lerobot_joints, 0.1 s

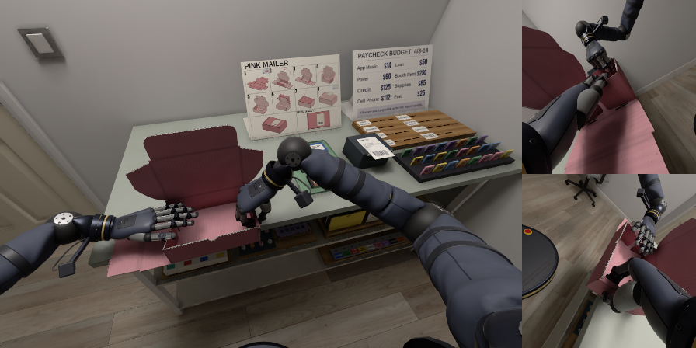R joints 50 35 -53 109 81 -82 -33, 438 -66 842, 1 -6 -100, -7 100 -6, 4, tips 15 39 122, 23 58 124, 6 58 123, -10 43 59, -21 41 53. L joints 42 60 -62 95 137 -54 -84, 452 167 801, -3 -51 -86, -10 86 -50, 29, tips 53 -104 75, 27 -143 97, 5 -154 102, -18 -145 97, -40 -125 83. Torso joints 615. Base. Head -12 45. Camera 126 -17 1330, 70 -14 -70, -20 -98 0
{"right_j1.pos": 50.4, "right_j2.pos": 34.6, "right_j3.pos": -52.8, "right_j4.pos": 109.0, "right_j5.pos": 80.8, "right_j6.pos": -81.9, "right_j7.pos": -33.3, "right_grip.pos": 5, "right_thumb_x.pos": 15.4, "right_thumb_y.pos": 38.9, "right_thumb_z.pos": 122.3, "right_index_x.pos": 23.3, "right_index_y.pos": 58.3, "right_index_z.pos": 124.0, "right_middle_x.pos": 5.9, "right_middle_y.pos": 58.2, "right_middle_z.pos": 123.4, "right_ring_x.pos": -9.8, "right_ring_y.pos": 42.6, "right_ring_z.pos": 58.5, "right_little_x.pos": -21.2, "right_little_y.pos": 41.1, "right_little_z.pos": 53.2, "left_j1.pos": 42.1, "left_j2.pos": 59.7, "left_j3.pos": -61.6, "left_j4.pos": 95.0, "left_j5.pos": 136.8, "left_j6.pos": -54.0, "left_j7.pos": -84.0, "left_grip.pos": 30, "left_thumb_x.pos": 52.6, "left_thumb_y.pos": -104.4, "left_thumb_z.pos": 74.6, "left_index_x.pos": 26.8, "left_index_y.pos": -143.0, "left_index_z.pos": 96.9, "left_middle_x.pos": 4.5, "left_middle_y.pos": -153.6, "left_middle_z.pos": 101.7, "left_ring_x.pos": -17.9, "left_ring_y.pos": -145.0, "left_ring_z.pos": 97.1, "left_little_x.pos": -40.2, "left_little_y.pos": -124.8, "left_little_z.pos": 83.0, "t1.pos": 615.0, "forward.pos": 0.0, "left.pos": 0.0, "turn_left.pos": 0.0, "pan.pos": -11.5, "tilt.pos": 44.6}

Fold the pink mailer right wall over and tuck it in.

{"right_j1.pos": 51.3, "right_j2.pos": 34.1, "right_j3.pos": -53.4, "right_j4.pos": 108.3, "right_j5.pos": 80.3, "right_j6.pos": -82.9, "right_j7.pos": -32.5, "right_grip.pos": 0, "right_thumb_x.pos": 17.4, "right_thumb_y.pos": 58.8, "right_thumb_z.pos": 113.8, "right_index_x.pos": 22.2, "right_index_y.pos": 49.3, "right_index_z.pos": 120.4, "right_middle_x.pos": 5.6, "right_middle_y.pos": 47.3, "right_middle_z.pos": 118.4, "right_ring_x.pos": -9.8, "right_ring_y.pos": 42.6, "right_ring_z.pos": 57.0, "right_little_x.pos": -21.3, "right_little_y.pos": 41.0, "right_little_z.pos": 52.3, "left_j1.pos": 41.7, "left_j2.pos": 58.6, "left_j3.pos": -63.0, "left_j4.pos": 93.5, "left_j5.pos": 134.7, "left_j6.pos": -53.7, "left_j7.pos": -84.1, "left_grip.pos": 35, "left_thumb_x.pos": 50.3, "left_thumb_y.pos": -99.5, "left_thumb_z.pos": 82.9, "left_index_x.pos": 27.0, "left_index_y.pos": -143.3, "left_index_z.pos": 97.4, "left_middle_x.pos": 4.5, "left_middle_y.pos": -152.9, "left_middle_z.pos": 101.6, "left_ring_x.pos": -17.8, "left_ring_y.pos": -145.0, "left_ring_z.pos": 96.9, "left_little_x.pos": -40.2, "left_little_y.pos": -119.8, "left_little_z.pos": 88.1, "t1.pos": 613.7, "forward.pos": 0.0, "left.pos": 0.0, "turn_left.pos": 0.0, "pan.pos": -11.5, "tilt.pos": 44.6}
